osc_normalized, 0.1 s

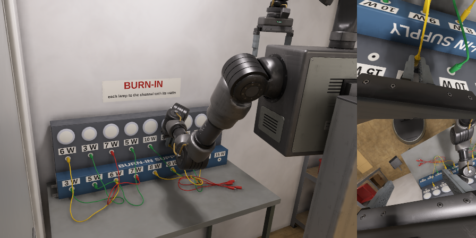R 307 47 636, 0 0 -100, 0 100 0, 110. L 636 331 156, 42 11 -90, -24 97 1, 11. Base. Camera -602 601 712, 92 -23 -32, -23 -97 5

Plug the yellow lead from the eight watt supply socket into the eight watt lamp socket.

[0.000, 0.000, 0.000, 0.000, 0.000, 0.000, -1.00, 0.000, 0.000, 0.000, 0.000, 0.000, 0.000, 0.99, 0.000, 0.000, 0.000]
